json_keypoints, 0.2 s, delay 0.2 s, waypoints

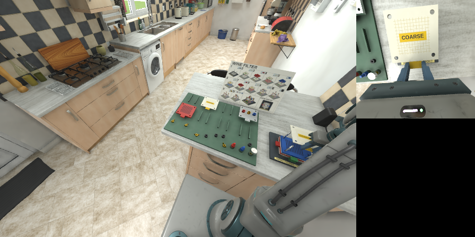R 485 -274 148, 17 0 -99, -2 -100 0, 31. Base. Camera -6 182 669, 59 27 -76, 42 -91 0
{"arm": {"points": [464.9, -274.4, 266.5, 485.8, -248.8, 148.4, 485.0, -299.6, 148.2]}, "base": [0.0, 0.0, 0.000]}

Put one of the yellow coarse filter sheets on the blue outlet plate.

{"arm": {"points": [464.3, -277.1, 258.4, 485.2, -260.2, 140.1, 484.6, -295.3, 140.2]}, "base": [0.0, 0.0, -0.001]}
